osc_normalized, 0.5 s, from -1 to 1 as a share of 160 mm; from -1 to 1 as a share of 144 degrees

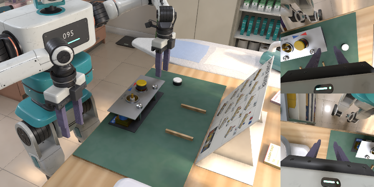R 374 -204 173, 0 0 -100, -21 98 0, 56. L 352 323 123, 0 -1 -100, -10 99 -1, 55. Base. Camera 944 -594 762, -50 65 -57, 79 62 0

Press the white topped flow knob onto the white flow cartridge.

[0.000, 0.000, 0.000, 0.000, 0.000, 0.000, 0.12, 0.116, 0.567, -0.325, 0.000, 0.001, 0.032, 0.13, 0.000, 0.000, 0.000]
